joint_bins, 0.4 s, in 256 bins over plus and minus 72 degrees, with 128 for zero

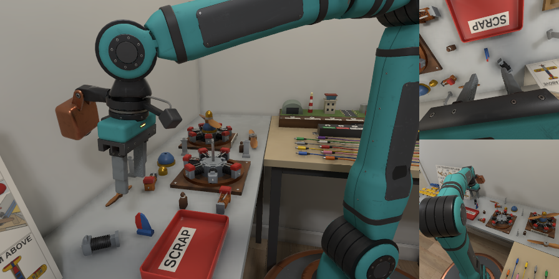R joints -82 -8 111 -4 70 30, 146 528 124, 8 9 -99, -81 59 -1, 52. Camera -307 548 341, 88 -34 -32, -37 -93 -3

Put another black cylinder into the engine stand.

129 135 126 134 119 87 121
